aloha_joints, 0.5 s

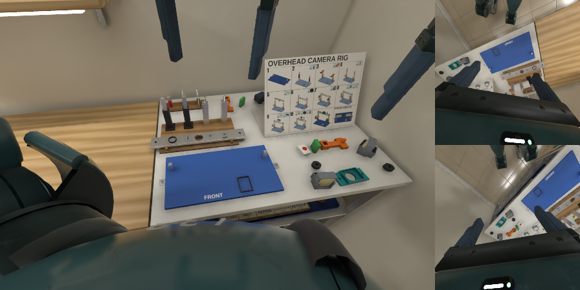R joints 135 38 -96 110 -49 98 -106, 330 -123 1206, 0 0 -100, 0 100 0, 110. L joints 144 41 -103 111 -44 98 -111, 320 148 1224, 0 0 -100, 0 100 0, 110. Torso joints 402. Base. Head 26 49. Camera 100 34 1327, 60 29 -75, 44 -90 0
[2.517, 0.714, -1.800, 1.932, -0.771, 1.713, -1.946, 1.00, 2.363, 0.655, -1.679, 1.925, -0.851, 1.708, -1.856, 1.00, 0.402, 0.000, 0.000, 0.000, 0.450, 0.848]

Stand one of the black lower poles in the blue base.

[2.455, 0.855, -1.861, 1.981, -0.925, 1.713, -1.981, 0.44, 2.363, 0.654, -1.679, 1.925, -0.851, 1.708, -1.855, 1.00, 0.402, 0.000, 0.000, 0.000, 0.450, 0.848]
